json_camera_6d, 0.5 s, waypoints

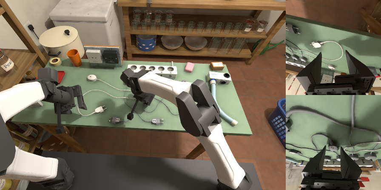R 13 32 779, 29 11 95, -83 -46 31, 46. L -308 75 693, 14 21 97, -96 27 8, 75. Camera 1496, 0 -57 -82
{"right": {"position": [0.013, 0.032, 0.779], "rotation": [-0.469, 0.882, 0.044, -0.833, -0.459, 0.309], "gripper": 0.046}, "left": {"position": [-0.308, 0.075, 0.693], "rotation": [0.240, 0.942, -0.235, -0.960, 0.266, 0.084], "gripper": 0.075}}

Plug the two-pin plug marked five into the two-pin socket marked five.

{"right": {"position": [0.017, 0.023, 0.759], "rotation": [-0.356, 0.934, -0.003, -0.886, -0.337, 0.318], "gripper": 0.046}, "left": {"position": [-0.308, 0.075, 0.693], "rotation": [0.240, 0.942, -0.235, -0.960, 0.266, 0.084], "gripper": 0.075}}
